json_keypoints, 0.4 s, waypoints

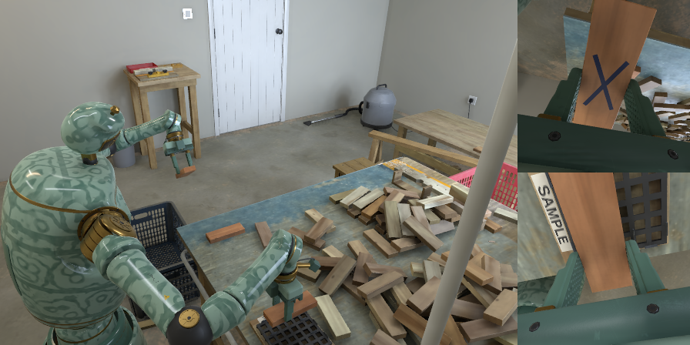R 473 -457 121, 0 0 -100, 0 -100 0, 46. L 489 289 189, -1 -59 -81, 100 0 -1, 46. Base. Camera 54 -1043 935, 44 75 -48, 86 -51 0
{"right": {"points": [472.5, -456.6, 240.6, 472.6, -423.9, 120.5, 472.4, -490.1, 120.8]}, "left": {"points": [489.6, 359.7, 286.6, 521.7, 289.2, 189.1, 455.6, 289.3, 189.7]}, "base": [0.0, 0.0, 0.000]}

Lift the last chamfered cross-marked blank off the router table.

{"right": {"points": [472.3, -456.5, 241.0, 472.5, -428.8, 120.9, 472.3, -485.0, 121.1]}, "left": {"points": [489.6, 359.7, 286.9, 516.6, 289.3, 189.4, 460.4, 289.3, 190.0]}, "base": [0.2, -0.3, 0.000]}
